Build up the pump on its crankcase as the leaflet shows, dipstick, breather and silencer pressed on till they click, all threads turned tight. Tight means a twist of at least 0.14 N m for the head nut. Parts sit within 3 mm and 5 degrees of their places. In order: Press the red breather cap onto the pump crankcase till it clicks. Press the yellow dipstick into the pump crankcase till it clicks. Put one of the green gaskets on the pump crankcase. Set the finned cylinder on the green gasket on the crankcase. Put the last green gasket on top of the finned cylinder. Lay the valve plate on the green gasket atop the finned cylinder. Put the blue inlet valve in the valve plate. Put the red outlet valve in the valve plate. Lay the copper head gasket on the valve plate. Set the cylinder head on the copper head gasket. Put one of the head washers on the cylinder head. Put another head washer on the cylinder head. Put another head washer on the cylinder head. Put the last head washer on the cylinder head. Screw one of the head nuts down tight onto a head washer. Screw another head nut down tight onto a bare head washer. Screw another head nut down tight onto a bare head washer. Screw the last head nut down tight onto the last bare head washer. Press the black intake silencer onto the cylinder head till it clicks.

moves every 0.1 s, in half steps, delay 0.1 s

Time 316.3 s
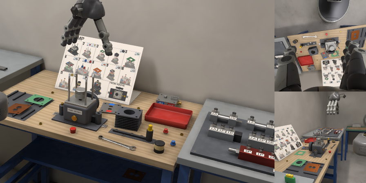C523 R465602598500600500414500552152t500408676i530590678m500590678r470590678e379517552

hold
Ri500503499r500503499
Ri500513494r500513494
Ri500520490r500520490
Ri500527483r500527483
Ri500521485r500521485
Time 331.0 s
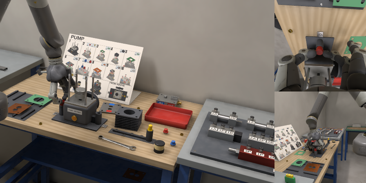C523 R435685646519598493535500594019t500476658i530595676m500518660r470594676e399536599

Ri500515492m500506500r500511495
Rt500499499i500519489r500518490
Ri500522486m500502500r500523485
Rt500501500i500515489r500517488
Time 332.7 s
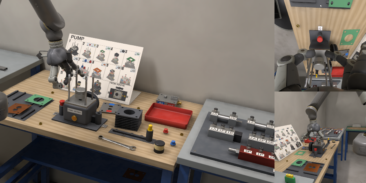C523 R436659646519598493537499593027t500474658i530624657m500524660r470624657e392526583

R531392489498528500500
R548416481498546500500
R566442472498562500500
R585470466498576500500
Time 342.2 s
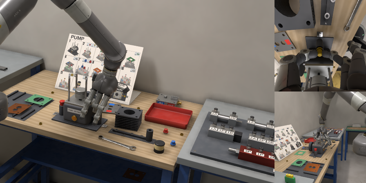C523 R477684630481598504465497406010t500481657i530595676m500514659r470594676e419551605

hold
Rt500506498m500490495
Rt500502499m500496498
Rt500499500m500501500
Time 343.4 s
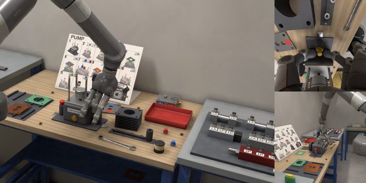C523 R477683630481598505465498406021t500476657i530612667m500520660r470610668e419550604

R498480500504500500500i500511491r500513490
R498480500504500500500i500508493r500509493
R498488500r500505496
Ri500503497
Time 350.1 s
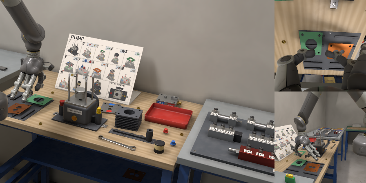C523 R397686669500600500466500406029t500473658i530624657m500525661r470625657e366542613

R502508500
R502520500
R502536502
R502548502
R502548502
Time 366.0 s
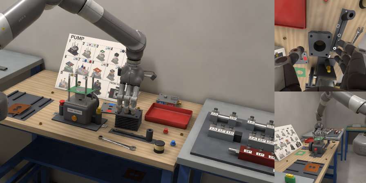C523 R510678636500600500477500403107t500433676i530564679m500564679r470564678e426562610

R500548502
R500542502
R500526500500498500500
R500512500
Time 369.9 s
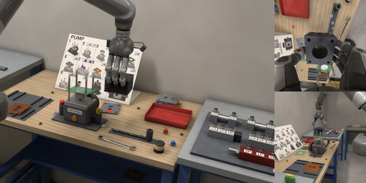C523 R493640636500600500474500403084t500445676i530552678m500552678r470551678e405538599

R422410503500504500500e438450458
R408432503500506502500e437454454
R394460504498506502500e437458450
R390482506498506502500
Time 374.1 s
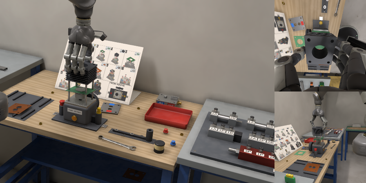C523 R456638638500600500466500406084t500445676i530552678m500552678r470551678e384525585

R498524498
R500536500
R500540500
R500540498
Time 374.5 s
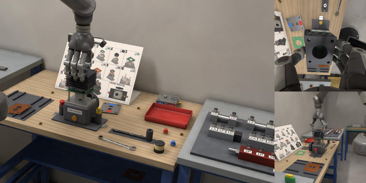C523 R456647638500600500466500406084t500445676i530552678m500552678r470551678e386527590

R498538498
R498538498
R498542498
R500546498
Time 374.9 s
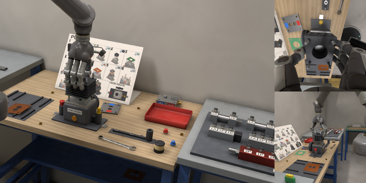C523 R455657638500600500466500406084t500445676i530552678m500552678r470551678e387530594

R500530498
R500512500
R498496500
hold
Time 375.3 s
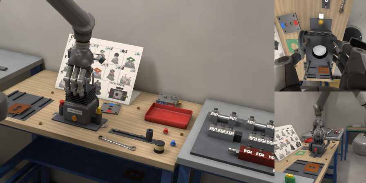C523 R455662638500600500466500406084t500444676i530552678m500551678r470551678e389532597

hold
R500498500t500516499i500491500m500491500r500491500
Rt500501500i500499500m500499500r500499500
Rt500499500i500501500m500501500r500501500
Rt500498500i500503500m500503500r500503500
Rt500497500i500504500m500504500r500504500
Rt500493500i500508500m500508500r500508500
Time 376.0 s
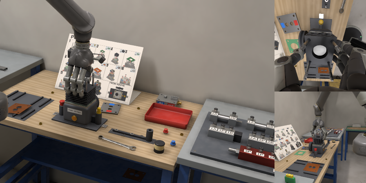C523 R456661638500600500466500406090t500441676i530555678m500555678r470555678e389532597

hold
R500500498t500496500
Rt500499500
hold
hold
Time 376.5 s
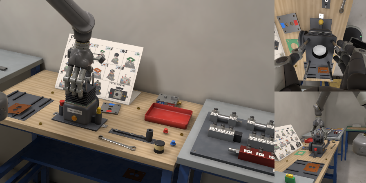C523 R455661638500600500466500406101t500437676i530561678m500561678r470561678e389532597

hold
R500488500
R500476500
R498470500
R498474500
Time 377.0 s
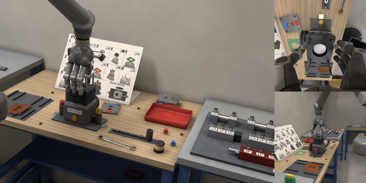C523 R455657638500600500466500406101t500437676i530561678m500561678r470561678e388530595

R500484500
hold
hold
hold
hold
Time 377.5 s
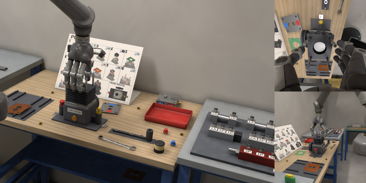C523 R455655638500600500466500406101t500437676i530561678m500561678r470561678e387530594

hold
R502500502
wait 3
Rt500498500i500504500m500502500r500504500
Rt500491502i500520499m500509501r500520499
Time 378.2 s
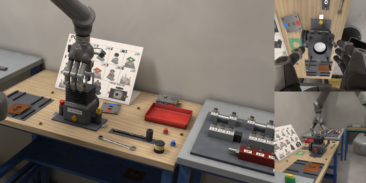C523 R456655638500600500466500406102t500437676i530562678m500561678r470561678e387530594

Rt500482503i500537494m500519502r500537494
Rt500479501i500547486m500524500r500547486
Rt500482499i500540482m500519498r500540482
Ri500525484r500526484
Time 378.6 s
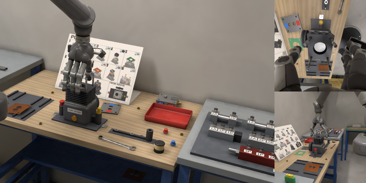C523 R456655638500600500466500406144t500417678i530607670m500585679r470606670e387530594

Rt500492498i500512491
Rm500501500
hold
R500492500t500508500m500490501
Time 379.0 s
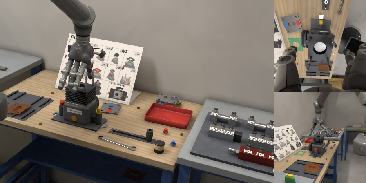C523 R456655638500600500466500406152t500408676i530624658m500591678r470624658e387530594

R500478500t500512500m500487500
R498460502500492500500t500511500m500489500
R497440506500482500500t500509499m500490499
R497432512500464500500t500507500m500489500
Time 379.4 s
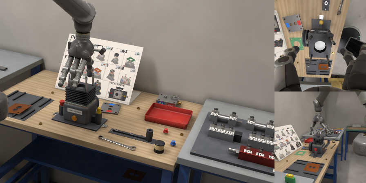C523 R455649638500600500470500405134t500419676i530625657m500577678r470624657e386527589

R496438520498442500500t500507500m500489500
R495450529498426500500t500507500m500488500
R495462533500418502500t500507499m500489500
R495476531500414502500t500507499m500489500
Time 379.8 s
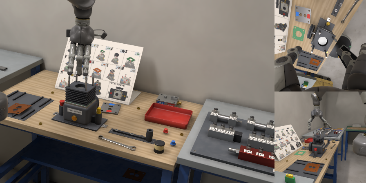C523 R454636643500600500517500401111t500428677i530625657m500562678r470624657e386525585

R495488531500414500500t500508500m500488500
R493494533500412500500t500509500m500488499
R493498533500412500500t500510500m500488493
R495500533500414500500t500510500m500488487
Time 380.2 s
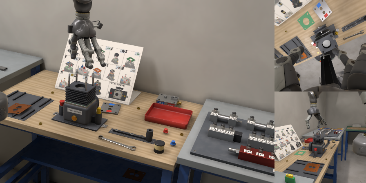C523 R453633650500600500574500433088t500437676i530625657m500548677r470624657e388526586

R493500533500414500500t500509500m500488484
R493500531500412500500t500509500m500489489
R493500531500412500500t500510497m500491495
R495500533502414500500t500511491m500498499
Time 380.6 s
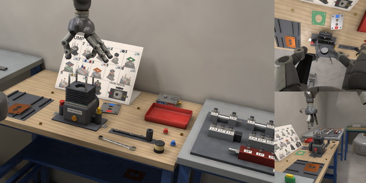C523 R451634657500600499600500494061t500447676i530625657m500532661r470624657e391528589

R495500533502414502500t500512486m500497500
R493500531500412500500t500512485
R493500531500412500500t500511490
R493500533500414500500t500508495
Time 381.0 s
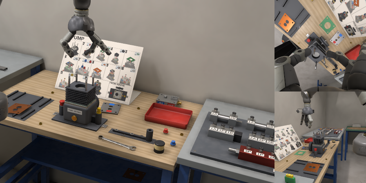C523 R450634664500600500582500558041t500464661i530625657m500528660r470624657e395530591

R495500533500414500500t500498504i500499501m500495498r500499500
R495502531500414500500t500503502i500495505m500484492r500495504
R493502533500412500500t500499499i500500499m500501500r500501499
R493508533500412500500t500503497i500501499
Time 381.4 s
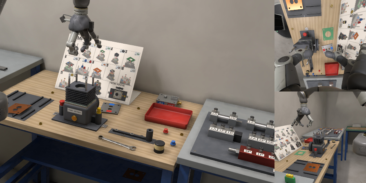C523 R448634672500600500529500596027t500468660i530622659m500518656r470622659e399532594

R493522531500414500500t500502498i500503497
R495546531500418502500
R495572529500422502500
R497594528502426500500
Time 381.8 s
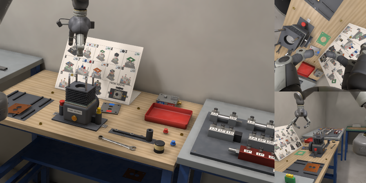C523 R447641678499600499465501593034t500470658i530624657m500527660r470624657e404538599

R496610524502430500500
R496618522502434500500
R496620522502438500500
R494614521502442498500
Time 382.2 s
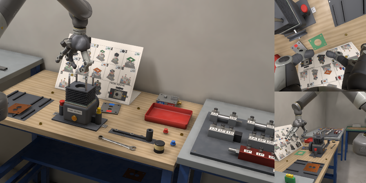C523 R446666684499600499422500562034t500470658i530625657m500527660r470624657e413549607

R496604518502448498500
R497582516502460500500
R499556510502474500500
R498528504502486500500
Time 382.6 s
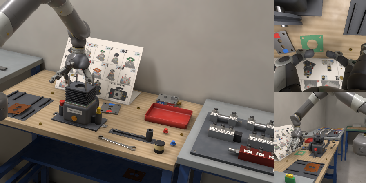C523 R445686688499600499405500531034t500470658i530625657m500527660r470624657e419559614

R498510500
hold
hold
hold
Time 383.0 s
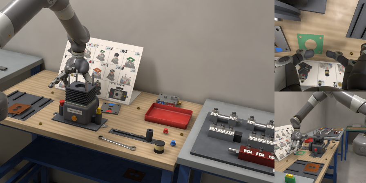C523 R445689688500600500404500528034t500470658i530625657m500527660r470624657e419560614

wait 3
R500508500
R500520500
R500536502
R500548502
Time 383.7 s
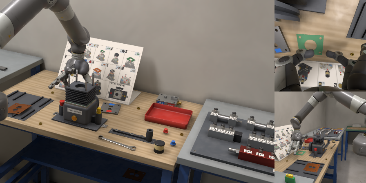C523 R445692688500600500404500528034t500470658i530625657m500527660r470624657e420562615

R500550500500500498500
R502540500
R500526500
R500514500
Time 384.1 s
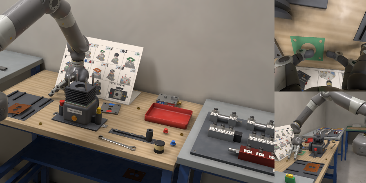C523 R445701688500600499404500528034t500470658i530625657m500527660r470624657e421567618

hold
hold
Rt500507501m500496501
hold
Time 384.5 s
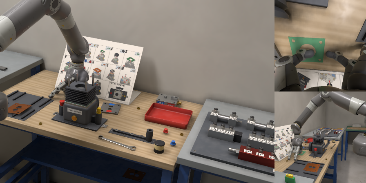C523 R445702689500600500404500528032t500471658i530625657m500526659r470624657e421568618

Rt500506500m500496500
Rm500495500
Rt500502500
Rt500502500m500496500
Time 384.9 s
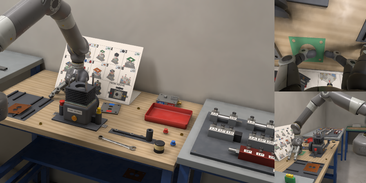C523 R445702689501600500404501528021t500477658i530625657m500521660r470624657e421568618

Rt500503500m500496500
Rt500503500m500496500
Rt500500499i500499501m500498499r500499501
R498504498t500502498i500495504m500496498r500494505
Ri500493506r500493506
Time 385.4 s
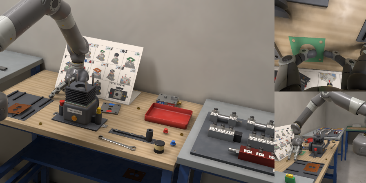C523 R445702689501600500404501528019t500477658i530623658m500519660r470623658e421568618

Rt500503499i500492506m500495498r500492506
Ri500492506r500492506
hold
Ri500492506r500492506
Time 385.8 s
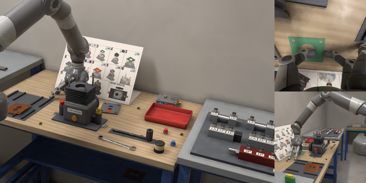C523 R444702689499600500404499528019t500477658i530618662m500519660r470618662e421568618

R502502498
R504498498i500492505r500492506
R504484498i500492505r500492505
R502462498i500492505r500492505
